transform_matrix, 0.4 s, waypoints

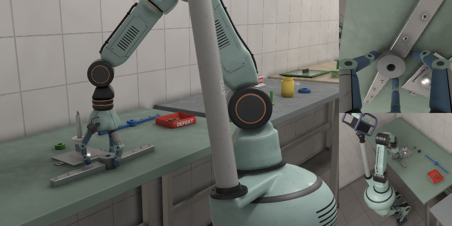R 283 250 24, 1 1 -100, 100 1 1, 82, tips 0 -49 147, 42 25 147, -42 24 146. Base. Camera -616 960 415, 65 -72 -22, -74 -67 -2
matrix: -0.007 1.000 0.008 0.283 1.000 0.007 0.005 0.250 0.005 0.009 -1.000 0.024; gripper: 0.082; thumb: 0.000 -0.049 0.147; index: 0.042 0.025 0.147; middle: -0.042 0.024 0.146
base: 0.000 0.000 0.000

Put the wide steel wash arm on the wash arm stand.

matrix: -0.007 1.000 0.008 0.283 1.000 0.007 0.006 0.250 0.005 0.009 -1.000 0.024; gripper: 0.067; thumb: 0.000 -0.041 0.147; index: 0.037 0.021 0.147; middle: -0.036 0.021 0.146
